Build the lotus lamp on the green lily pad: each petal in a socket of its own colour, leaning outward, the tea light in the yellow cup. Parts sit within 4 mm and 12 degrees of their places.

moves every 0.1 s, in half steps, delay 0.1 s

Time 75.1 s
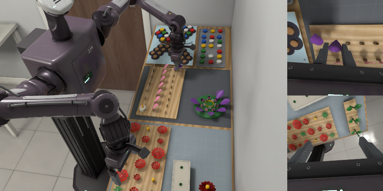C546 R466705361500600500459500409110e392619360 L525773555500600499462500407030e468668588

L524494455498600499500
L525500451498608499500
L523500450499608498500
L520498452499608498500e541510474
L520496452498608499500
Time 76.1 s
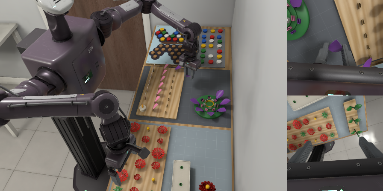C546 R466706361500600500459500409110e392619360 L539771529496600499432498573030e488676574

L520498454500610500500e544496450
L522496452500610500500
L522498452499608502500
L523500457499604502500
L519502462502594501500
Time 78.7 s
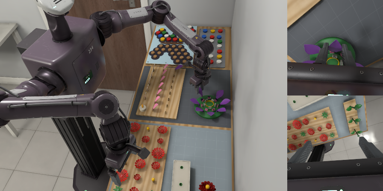C546 R466706361500600500459500409110e392619360 L549780509499600504579498562030e503679553

L498516501
L498514499
L498510499
L498508499
L498504501
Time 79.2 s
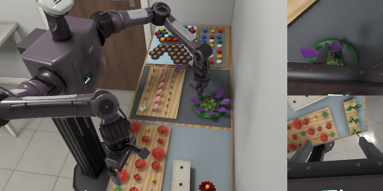C546 R466706361500600500459500409110e392619360 L550785509500600504579498562030e503681553

hold
hold
L498500499500500500510
L498500499500500500509
hold
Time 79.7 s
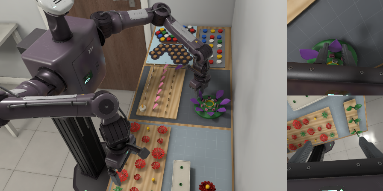C546 R466706361500600500459500409110e392619360 L550786509500600504579498562030e503681552

hold
hold
hold
L498496501
L498486501
L497472503500496500500
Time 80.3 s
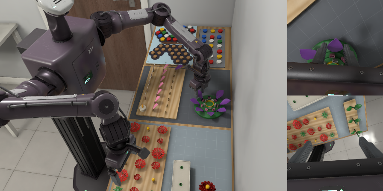C546 R466706361500600500459500409110e392619360 L549785509500600504579498562039e503681552

L493458510500484500500
L490452520498466499500
L486468533498440499500
L481488544500418500500
L477498552499406502500e475498536
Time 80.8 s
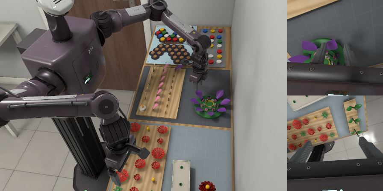C546 R466706361500600500459500409110e392619360 L547776515499600502552499585039e499678559

L477498556498400499500e474494538
L477498556500396500500
L476498555500396500500
L476498555500396500500
L477500556500396500500
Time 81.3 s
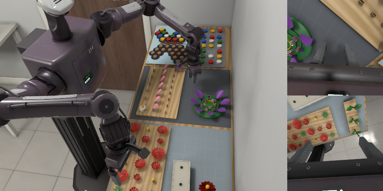C546 R466705361500600500459500409110e392619360 L541776530498600500458499591039e491677571

L477500556501398498500
L477498556501398498500
L477498556500396500500
L478498554500396500500
L477498556502396501500
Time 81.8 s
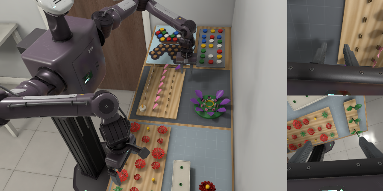C546 R466705361500600500459500409110e392619360 L536776546499600498401500513039e480675581

L477498556502396501500
L477498556500396500500
L477498556500398500500
L479498552502402501500
L480500548502410501500
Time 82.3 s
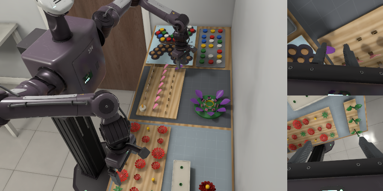C546 R466705361500600500459500409110e392619360 L530776562500600499435499424039e471670587

L483506537500432500500
L487512523500456500500
L495510511500476500500
L497508503
hold
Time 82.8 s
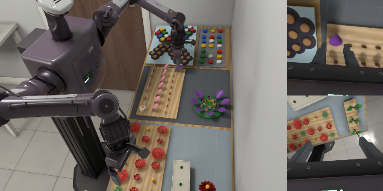C546 R466705361500600500459500409110e392619360 L527779569500600500477500403039e467668589

L496500499
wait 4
L499498498
hold
L499498498
hold
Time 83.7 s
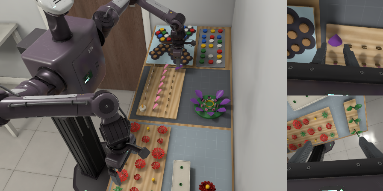C546 R466705361500600500459500409110e392619360 L527779569500600500477500403039e468668588

hold
L498504499
L498514499
L498520499
L499524498
L499522498
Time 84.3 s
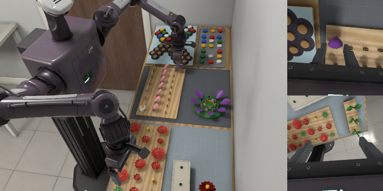C546 R466705361500600500459500409110e392619360 L527783569500600500477500403039e469669588

L496516499
L496508499
L498504499502500499496
L498502499
L499500498500500500500
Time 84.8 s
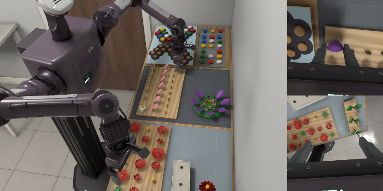C546 R466705361500600500459500409110e392619360 L527787569500600501477501403039e471671587

hold
L498498499
L498498499500500500496
hold
L498496499500500500496
